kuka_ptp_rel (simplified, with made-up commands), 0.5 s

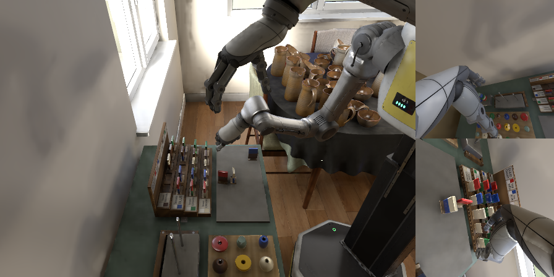R joints 0 12 3 118 -8 -85 -18, 491 -445 123, -9 -48 -87, 98 9 -15, 30, tips 13 19 134, 16 83 135, 7 47 80, -11 43 71. L joints 114 31 -72 71 -100 87 -116, 647 -89 599, 0 0 -100, -100 0 0, 104, tips 9 10 133, 25 -112 135, 6 -113 135, -11 -113 131. Torso joints 865. Base. Camera 898 336 888, -30 -71 -64, -91 41 -3

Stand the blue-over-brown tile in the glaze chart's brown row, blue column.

R: PTP_REL {A1 -9.75, A2 0.88, A3 -10.13, A4 5.47, A5 -14.64, A6 -9.97, A7 28.39}
R: GRIP(30.4)
L: PTP_REL {A1 -0.02, A2 -0.09, A3 -0.02, A4 -0.21, A5 -0.01, A6 -0.03, A7 -0.12}
